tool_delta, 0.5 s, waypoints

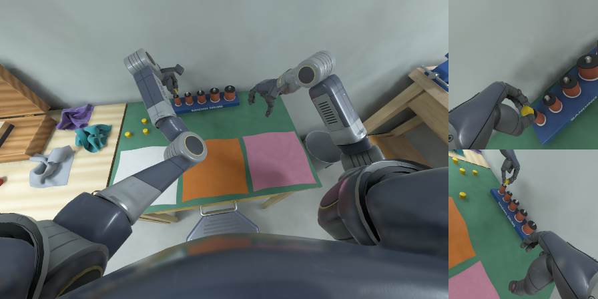R 140 433 431, 0 100 0, -61 0 79, 70, tips 15 4 125, 24 89 125, 6 89 125, -10 40 66, -22 39 59. L -233 468 565, 1 100 5, 0 5 -100, 10, tips 25 -34 124, 26 -61 125, 9 -57 124, -10 -43 56, -22 -41 51. Base. Head -8 61. Camera 1395, 0 87 49, 100 0 0

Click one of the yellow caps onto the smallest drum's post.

R500500501500500500501t499499500i500500500r500500500l500500500 L499500507500496500490t494465483i494526488m497509495r500501500l501501501 B500500500
